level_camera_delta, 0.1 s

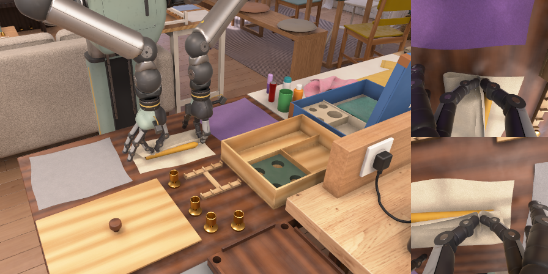R -160 664 947, 0 100 0, -90 0 -44, 0, tips 0 -9 146, 23 85 142, 0 7 148, -23 86 141. L -12 683 1038, 1 100 -4, 44 -4 -90, 0, tips 0 10 146, 23 -91 138, 0 -6 148, -23 -91 138. Base. Camera 1505, 0 55 84, 100 0 0

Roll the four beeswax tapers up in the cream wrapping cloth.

R499501500500500500500t500517492i500495503m500477488r500493504 L498501504500500500501t500484492i500507504m500524487r500507504
